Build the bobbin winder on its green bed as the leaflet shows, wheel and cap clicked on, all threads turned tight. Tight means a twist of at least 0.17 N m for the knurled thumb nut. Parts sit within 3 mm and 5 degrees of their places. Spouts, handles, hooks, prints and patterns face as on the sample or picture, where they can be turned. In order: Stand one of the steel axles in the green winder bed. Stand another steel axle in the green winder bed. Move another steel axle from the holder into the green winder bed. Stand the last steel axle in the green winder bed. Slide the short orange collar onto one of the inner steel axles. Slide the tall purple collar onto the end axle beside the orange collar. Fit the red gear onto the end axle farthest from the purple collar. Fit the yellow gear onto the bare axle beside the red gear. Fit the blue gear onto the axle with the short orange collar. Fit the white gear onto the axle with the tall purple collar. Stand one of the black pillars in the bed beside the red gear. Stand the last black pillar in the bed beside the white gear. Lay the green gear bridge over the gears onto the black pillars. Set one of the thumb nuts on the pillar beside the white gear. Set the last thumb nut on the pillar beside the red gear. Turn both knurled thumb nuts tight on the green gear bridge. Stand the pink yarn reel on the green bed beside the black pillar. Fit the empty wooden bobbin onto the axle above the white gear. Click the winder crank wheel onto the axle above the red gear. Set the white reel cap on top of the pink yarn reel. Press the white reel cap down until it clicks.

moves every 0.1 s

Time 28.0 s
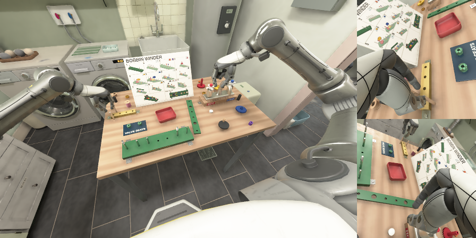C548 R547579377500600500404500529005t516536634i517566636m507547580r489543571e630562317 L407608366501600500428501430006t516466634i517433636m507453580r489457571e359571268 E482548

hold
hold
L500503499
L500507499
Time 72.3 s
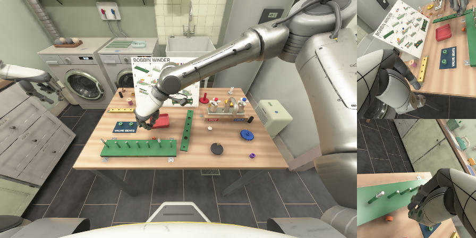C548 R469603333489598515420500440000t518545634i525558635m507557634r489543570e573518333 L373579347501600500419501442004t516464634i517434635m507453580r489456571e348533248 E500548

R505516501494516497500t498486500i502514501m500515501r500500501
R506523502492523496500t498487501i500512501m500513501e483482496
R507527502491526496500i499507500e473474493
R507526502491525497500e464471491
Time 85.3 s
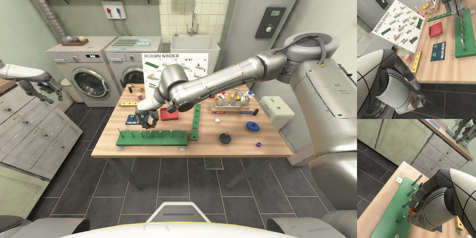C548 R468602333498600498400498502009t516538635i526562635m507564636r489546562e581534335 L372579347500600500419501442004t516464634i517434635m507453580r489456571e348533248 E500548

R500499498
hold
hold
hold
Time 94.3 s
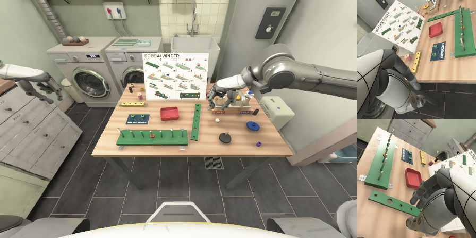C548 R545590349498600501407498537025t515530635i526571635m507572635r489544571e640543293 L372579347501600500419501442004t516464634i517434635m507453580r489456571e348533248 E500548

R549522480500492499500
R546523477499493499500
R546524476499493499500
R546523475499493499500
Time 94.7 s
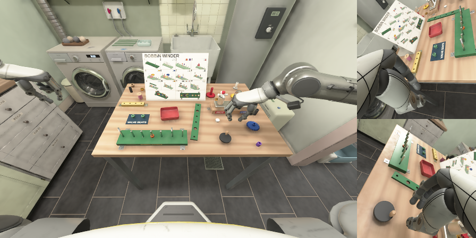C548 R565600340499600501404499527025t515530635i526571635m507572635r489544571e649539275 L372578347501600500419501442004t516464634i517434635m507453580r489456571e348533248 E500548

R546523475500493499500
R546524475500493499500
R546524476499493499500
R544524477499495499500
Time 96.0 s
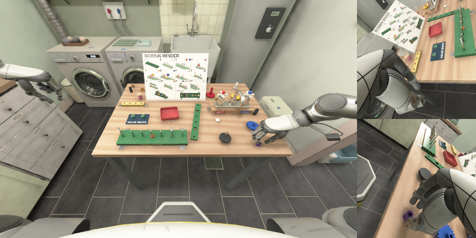C548 R594618325499600500401499516025t515530635i526571635m507572635r489544571e652530253 L372578348501600500419501442004t516464634i517434635m507453580r489456571e347533249 E500548

R501505500
R500510500
R500512499
R500511499
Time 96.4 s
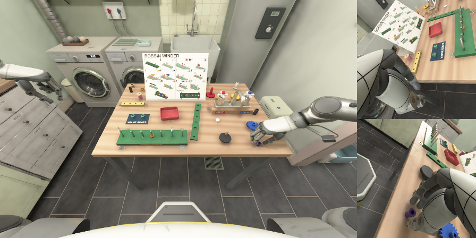C548 R594622326499600500401499516025t515530635i526571635m507572635r489544571e653532254 L372578348500600500419501442004t516464634i517434635m507453580r489456571e347533249 E500548

R500507499
R500503499
hold
hold
Rt501503500i500499500m500498500
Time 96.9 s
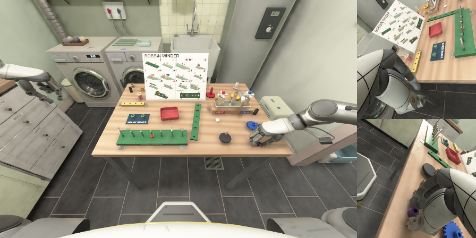C548 R594624325500600500401499516025t515530635i526571635m507572635r489544571e653533255 L372578348500600500419501442004t516464634i517434635m507453580r489456571e347533249 E500548

Rt501506500i500496500m500495500
Rt501506500
Rt501506500i500496500m500495500
Rt501505500i500496500m500495500
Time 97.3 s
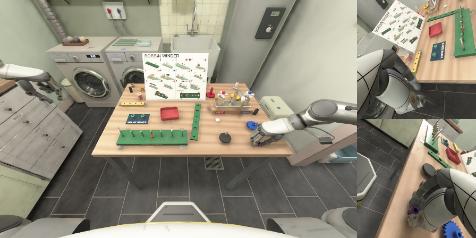C548 R594624325500600500401499516014t516536635i526567635m507567635r489544571e653533255 L372578348500600500419501442004t516464634i517434635m507453580r489456571e347533249 E500548

R500498499t501505500i500496500m500495500
R497492500500499500500t500500499i500495500m500499500
R491484502500497500500t500503499i499500500m500498499
R479477506500495500500t501508497i499499499m500497498
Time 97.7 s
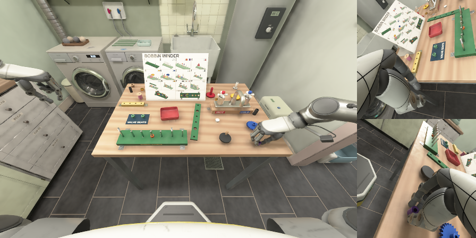C548 R593621326500600500401499514011t516537635i526564636m507564636r489544571e653532255 L372578348500600500419501442004t516464634i517434635m507453580r489456571e347533249 E500548

R467472509500493500500t501513497i499497499m499495498r500500497e499506518
R458471512500491500500t501510497e497510529
R454471513500491500500t501508498r500500497
R452473513500491500500t500508498i499495498m500495498r500500497
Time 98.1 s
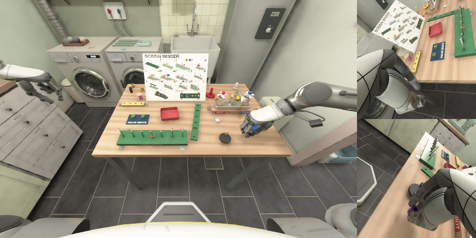C548 R577610331500600500400500503009t517539634i526565636m506564636r489544568e652536265 L372579348500600500419501442004t516464634i517434635m507453580r489456571e347533249 E500548

R452474514500491501500t500508498r500500497
R451475514500491501500
R451475513500491501500t500509497i499497499r500501497
R450476511501491501500t500509497r500501497
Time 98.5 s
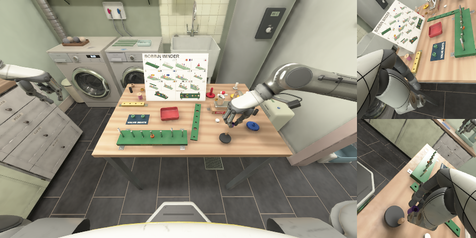C548 R556600336500600500401500489009t517539635i526564635m507564635r489544565e646543284 L372579347500600500419500442004t516464634i517434635m507453580r489456571e347533248 E500548

R449478510501491501500t500509497e473507549
R447482507500491500500t500508498i499496499r500501498
R446485504500491500500t500509497
R446489500500491501500t500508498r500501498
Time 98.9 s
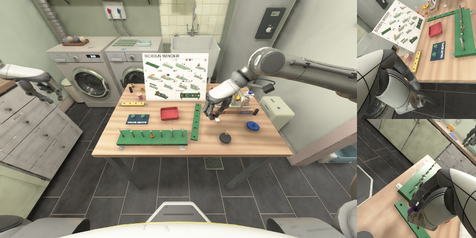C548 R534592340500600500403500476009t517539634i525565635m507564635r489546562e633546304 L372579347500600500419500442004t516464634i517434635m507453580r489456571e348533248 E500548

R445492497501491501500t500509497
R445495494501491501500t500509497i499495498e457504540
R445498492500491501500t500511497m500495498r500501500e454503538
R445499492500491501500t500512496i499494498m500494497e452505535
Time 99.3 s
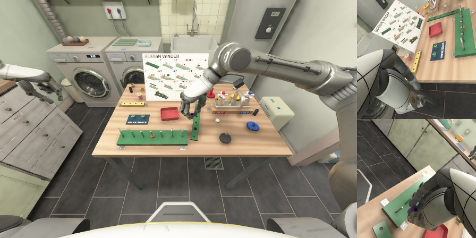C548 R511590338500600500407500464009t517539634i525565635m507564635r489546560e615548321 L372579347500600500419501442004t516464634i517434635m507453580r489456571e348533248 E500548

R445502492500491501500t500512496e450506532
R446507492501491501500t500511496
R450514491501492501500t499511496m500494498
R460525493501494501500t499511496
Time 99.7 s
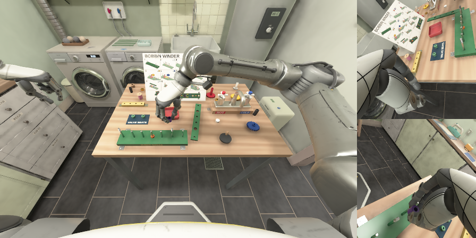C548 R488593334500600500412500452009t517539634i525564635m507564635r489547560e594551332 L372579347500600500419501442004t516464634i517434635m507453580r489456571e348533248 E500548

R471532495500496501500t499511497
R485531497t499511497
R495523498t499511497
R500513499t499512497
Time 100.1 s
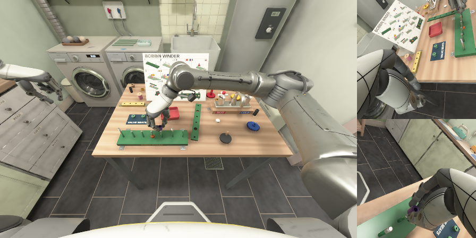C548 R480605333500600499414500449009t517539634i525564635m507563635r489547560e586559335 L373579347501600500419501442004t516464634i517434635m507453580r489456571e348533248 E500548

R501504499501500501500t499508497i500497499m500496498
Rt499508497
Rt498508497
Rt498508498
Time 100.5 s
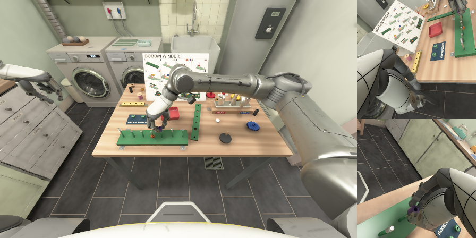C548 R479606333499600500414500449009t517539634i526564635m507564635r489547560e586560335 L373579347501600500419501442004t516464634i517434635m507453580r489456571e348533248 E500548

R502502500t498508498
R502504500t498508498
R502504500t498509497
R501503500t498509497
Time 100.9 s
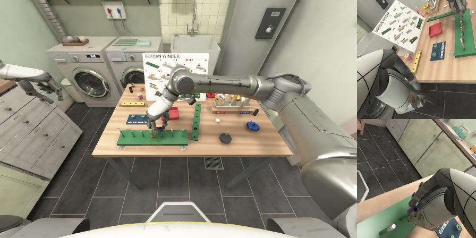C548 R480607334499600500414500449009t517539635i526564635m507564635r489547560e586561334 L373579347501600500419501442004t516464634i517434635m507453580r489456571e348533248 E500548

R501504499t498509497i499496499
R501504499t498509497
R501502499t498509497
Rt498509498
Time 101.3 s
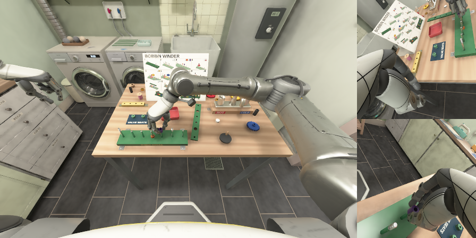C548 R480609334499600500414500449009t517539634i526564635m507564635r489547560e586562334 L373579347501600500419501442004t516464634i517434635m507453580r489456571e348533248 E500548

Rt498509498
Rt498509498
R501500499499500500500t498509497
R501503499499498500500t498509497
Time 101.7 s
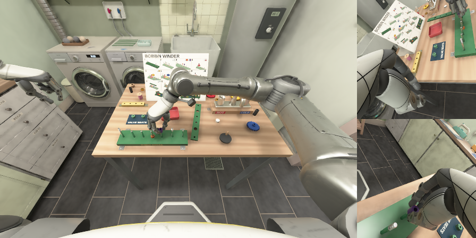C548 R480609334499600500414499449009t517539635i526564635m507564635r489547560e586562334 L373579347501600500419501442004t516464634i517434635m507453580r489456571e348533248 E500548

R501506499499496500500t498509497e496502501
R501511499499494500500t498509497
R500515499499492500500t498509497
R501518499500493500500t498509497
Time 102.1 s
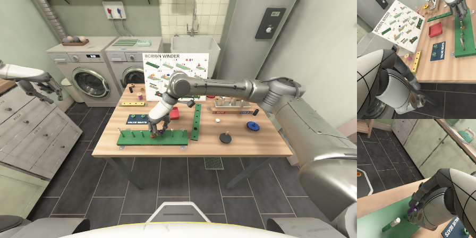C548 R480614334500600498419498442009t517539635i526564635m507564635r489547560e584564334 L373579347501600500419501442004t516464634i517434635m507453580r489456571e348533248 E500548

R501518499500494500500t498509497
R501514500t498509497
R501509499t498509497
Rt498509498
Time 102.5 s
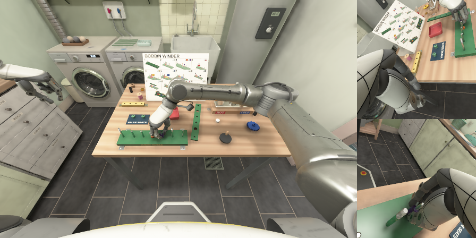C548 R480620334500600498422498438009t517539634i526564635m507564635r489547560e583568334 L373579347501600500419501442004t516464634i517434635m507453580r489456571e348533248 E500548

Rt498509498
Rt498510497
Rt498510496
Rt498508498i499497499m500496499
Rt499502500i500499500m500499500
Rt500499500i500501500m500501500
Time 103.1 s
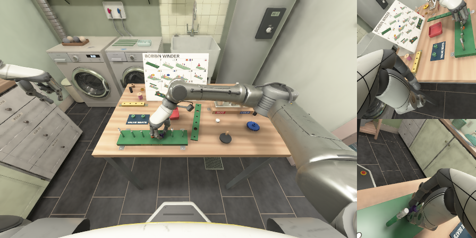C548 R480620334500600498422498438010t516538635i526564635m507564636r489547560e583568334 L373579347501600500419501442004t516464634i517434635m507453580r489456571e348533248 E500548

hold
R501499499t500499500i500501500
R501491499t500499500i500501500m500501500
R501481499t499497500i500503500m500503500
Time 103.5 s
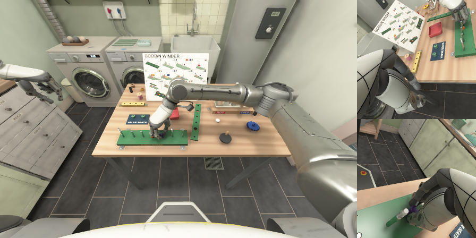C548 R480619334500600498422498438013t516537635i526566635m507565635r489547560e583567334 L373579347501600500419501442004t516464634i517434635m507453580r489456571e348533248 E500548

R502466500t499493500i500507500m500507500r500499503
R505456502t499494500i500506500r500499505e503473503
R512451507500505500500i500503500m500502500r500499506
R521453514500512500500t500500499i500499500r500499506
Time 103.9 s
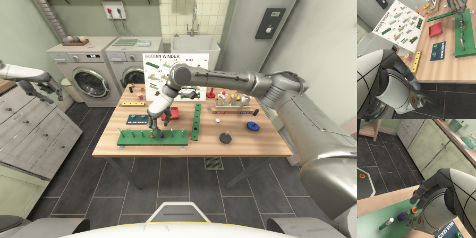C548 R482603335499600498420499440025t515531635i526572635m507572635r489546565e585557335 L373579347501600500419501442004t516464634i517434635m507453580r489456571e348533248 E500548

R532463521500521500500r500498505
R540474527500529500500r500498504
R544487531500534500500
R546495532500535500500e545487476
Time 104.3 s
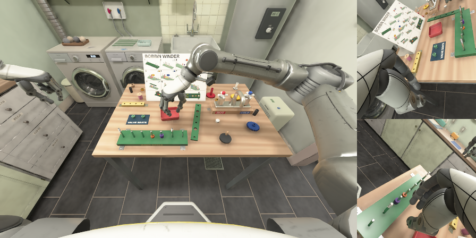C548 R496591346499600499403499474023t515531634i526571635m507570635r489543571e603550328 L373579347501600500419501442004t516464634i517434635m507453580r489456571e348533248 E500548

R545499532501534500500
R545499533501534500500
R544499535500534500500
R543499536500534500500
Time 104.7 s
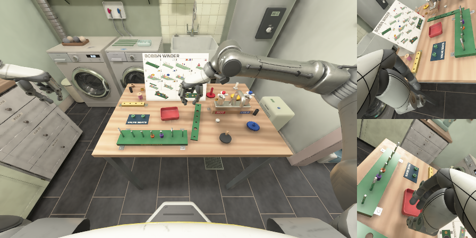C548 R515591361498600499403499523023t515531634i526571635m507570635r489543571e619546318 L372579347501600500419501442004t516464634i517434635m507453580r489456571e348533248 E500548

R541500539501534499500
R539500541501534499500
R535500544501534499500
R533500545501535499500
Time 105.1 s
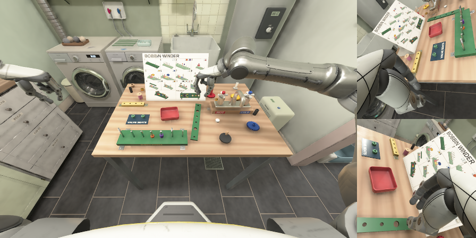C548 R530591378499600500425499566023t515531634i526571635m507570635r489543571e624545313 L372579347501600500419501442004t516464634i517434635m507453580r489456571e348533248 E500548

R531500547501535499500
R529500548500534499500
R527500549500534499500e482504516
R527502549501534499500e478502518
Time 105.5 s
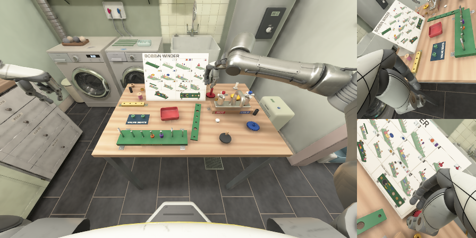C548 R542591399499600499466501594023t515531634i526571635m507570635r489543571e620547317 L372579347500600500419501442004t516464634i517434635m507453580r489456571e348533248 E500548

R526509547501529499500
R524516544501522499500
R520526536501513499500
R515534526
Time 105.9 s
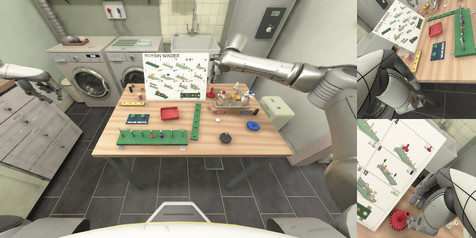C548 R552596417499600499498501600023t515531634i526571635m507570635r489543571e612550323 L372578347500600500419501442004t516464634i517434635m507453580r489456571e348533248 E500548

R508533513
R503525504
R500513500
R500505499
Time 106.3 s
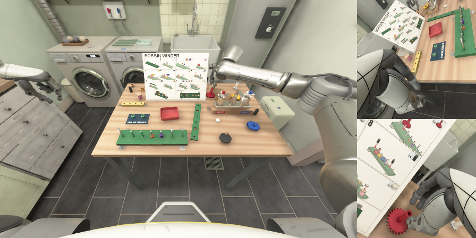C548 R554607421500600500499500600023t515531634i526571635m507570635r489543571e610556324 L372578347501600500419501442004t516464634i517434635m507453580r489456571e348532248 E500548

hold
hold
Re498496501
Re498483502
